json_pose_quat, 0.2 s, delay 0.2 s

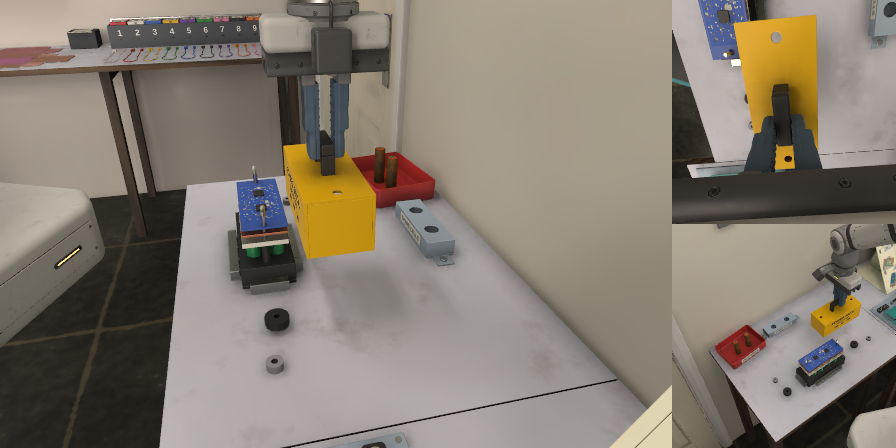R 498 138 1017, 0 -1 -100, 91 41 0, 14. Base. Camera 605 -312 1182, -18 86 -49, 98 20 -1
{"arm": {"position": [0.498, 0.138, 1.017], "rotation": [0.001, 0.544, 0.839, -0.003], "gripper": 0.014}, "base": [0.000, 0.000, 0.000]}

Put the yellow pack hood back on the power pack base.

{"arm": {"position": [0.420, 0.195, 1.034], "rotation": [-0.002, 0.543, 0.839, -0.003], "gripper": 0.000}}
